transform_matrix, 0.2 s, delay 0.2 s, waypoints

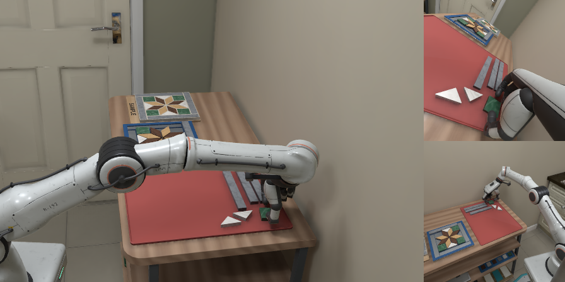R 744 254 19, 0 0 -100, -7 100 0, 27, tips 23 33 155, 24 101 157, 9 62 105, -14 57 94, -30 56 84. Base. Camera 520 -858 891, 4 86 -50, 100 -1 6
matrix: -0.998 -0.069 0.003 0.744 -0.069 0.998 0.001 0.254 -0.003 0.000 -1.000 0.019; gripper: 0.027; thumb: 0.023 0.033 0.155; index: 0.024 0.101 0.157; middle: 0.009 0.062 0.105; ring: -0.014 0.057 0.094; little: -0.030 0.056 0.084
base: 0.000 0.000 0.000

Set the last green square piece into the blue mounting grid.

matrix: -0.997 -0.071 0.004 0.744 -0.071 0.997 0.001 0.253 -0.004 0.001 -1.000 0.012
